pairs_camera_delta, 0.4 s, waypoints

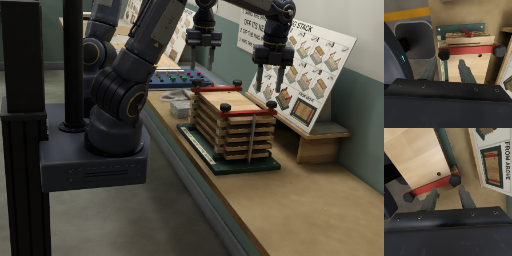R 224 -119 1365, -8 93 36, 100 7 5, 47. L 31 -204 1540, -7 93 36, 98 0 20, 47. Base. Camera 606, 8 -93 -36

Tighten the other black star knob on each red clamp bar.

R: position x=+18 y=-2 z=+6 rotation rx=+2.6 ry=-31.8 rz=-12.6 | L: position x=-9 y=+0 z=-3 rotation rx=+1.3 ry=-16.8 rz=-6.5 | base forward=+0 left=+0 turn_left=+0.0
